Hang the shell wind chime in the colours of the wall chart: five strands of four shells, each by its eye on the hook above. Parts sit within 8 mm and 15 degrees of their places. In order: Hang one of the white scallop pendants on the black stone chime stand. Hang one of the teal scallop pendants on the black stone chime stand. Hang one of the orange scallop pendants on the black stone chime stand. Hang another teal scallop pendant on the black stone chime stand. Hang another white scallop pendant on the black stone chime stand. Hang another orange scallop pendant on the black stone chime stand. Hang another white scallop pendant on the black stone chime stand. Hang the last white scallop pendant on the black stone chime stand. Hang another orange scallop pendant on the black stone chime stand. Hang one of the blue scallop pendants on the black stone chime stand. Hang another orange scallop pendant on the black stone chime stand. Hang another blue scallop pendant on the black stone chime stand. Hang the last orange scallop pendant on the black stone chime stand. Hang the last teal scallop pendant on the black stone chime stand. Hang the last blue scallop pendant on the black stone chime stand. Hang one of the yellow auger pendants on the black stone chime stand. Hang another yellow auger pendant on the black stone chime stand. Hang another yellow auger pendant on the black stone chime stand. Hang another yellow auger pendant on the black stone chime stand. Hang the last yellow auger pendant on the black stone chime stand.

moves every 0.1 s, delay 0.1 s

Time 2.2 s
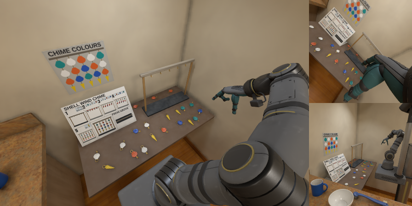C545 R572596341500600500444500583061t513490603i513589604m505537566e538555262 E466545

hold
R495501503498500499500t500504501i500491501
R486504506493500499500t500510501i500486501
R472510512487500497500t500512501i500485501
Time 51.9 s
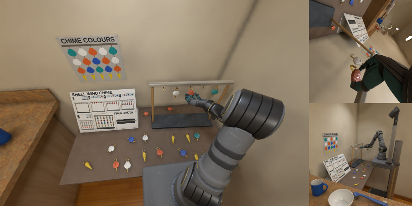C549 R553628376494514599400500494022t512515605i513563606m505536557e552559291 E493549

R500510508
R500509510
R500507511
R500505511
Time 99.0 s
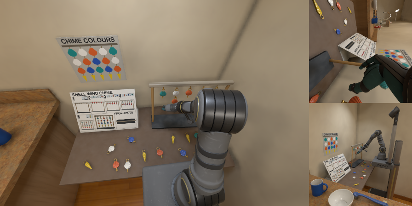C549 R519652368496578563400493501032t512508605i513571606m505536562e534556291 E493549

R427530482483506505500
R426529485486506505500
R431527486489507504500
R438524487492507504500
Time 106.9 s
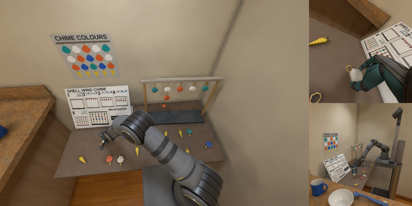C549 R421690334490599494424497565023t513514605i513563605m505536558e488586296 E493549

R552454519489537521500
R555458519491540521500
R556461519494542520500
R556463519496544518500
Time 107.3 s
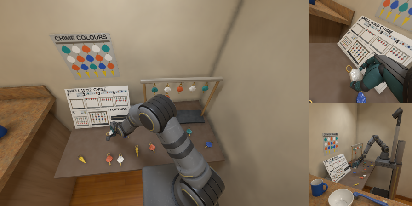C549 R436674340463593492459492591023t513514605i513563605m505536558e502570298 E493549

R556465519498544516500
R556466519500545515500
R555467519501544514500
R555467519502544513500
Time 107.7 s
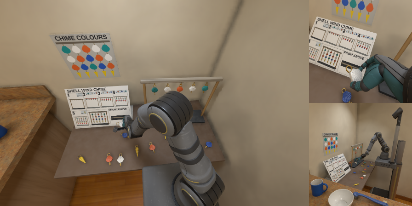C549 R456661348446583517516491598023t513514605i513563605m505536558e511559289 E493549

R554468519503544512500
R553468520504544511500
R552469521504545509500
R552470522504545509500t501505499
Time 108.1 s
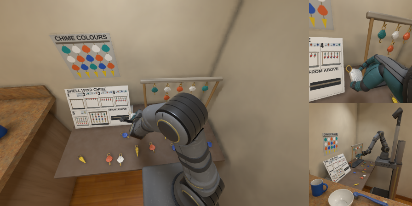C549 R472651355449575543557492582023t513514605i513563605m505536558e514555283 E493549

R551471523504546508500
R550473524504546507500
R546477527504544505500
R541482528503541504500
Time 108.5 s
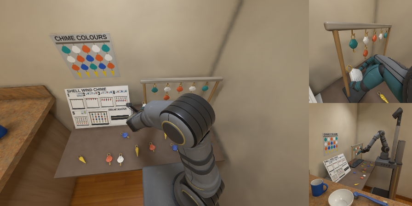C549 R491640364475568569593497536022t513515604i513563605m505536558e516554282 E493549

R533490527502532503500
R523496524502522502500
R514499517501512501500
R507500509
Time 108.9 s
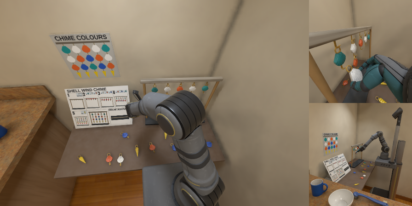C549 R500637372495566575600499507022t513515604i513563605m505536558e514557287 E493549

hold
hold
hold
R500502503
R500504505e495503502
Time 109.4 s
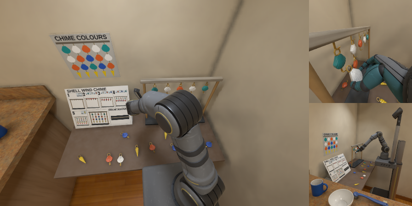C549 R501638373497566575600500505022t513515604i513563605m505536558e514558289 E493549

R500505507e494504503
R500506507
R500506507
R501507508
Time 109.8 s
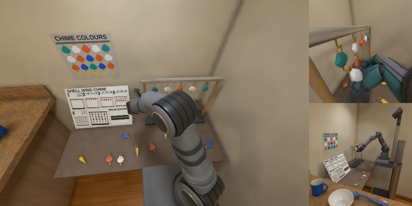C549 R501639375497566575600500505022t513515604i513563605m505536558e512559290 E493549

R501508507
R501509507
R500510508
R500510511
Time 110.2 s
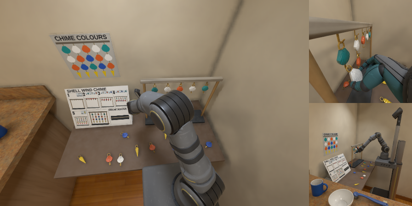C549 R501642378497566575600500505022t513515604i513563605m505536558e511561292 E493549

R500509513
R501507513
R501505512
R501503511
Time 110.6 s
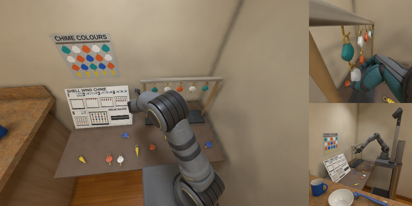C549 R501645382497566575600499505022t513515604i513563605m505536558e509564295 E493549

R500502508
hold
R500500501500500501500
hold
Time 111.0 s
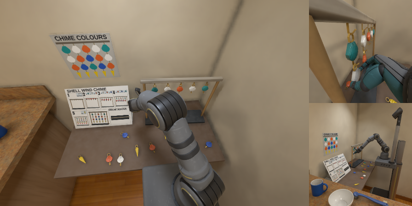C549 R501646384497566575600500505022t514515604i513563605m505536558e508565297 E493549

hold
hold
R501500501t500502500i500498500
Rt499500500i500499500
Rt500499500i500501500
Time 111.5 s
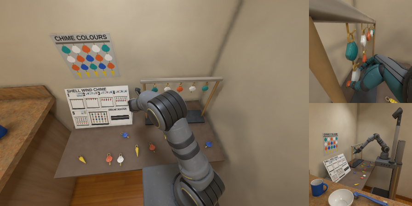C549 R501646384496566575600500505023t514514604i513563605m505536558e508565297 E493549

Rt500498500i500502500
Rt500498500i500503500
Rt500497500i500503500
Rt500496500i500505500m500500502
Rt500496500m500500503
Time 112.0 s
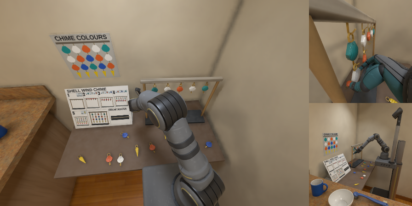C549 R501646384496566575600500505027t513512604i513566605m505536558e508565297 E493549

Rm500500504
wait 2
Ri500501500
R501496496
R500491489499500500500
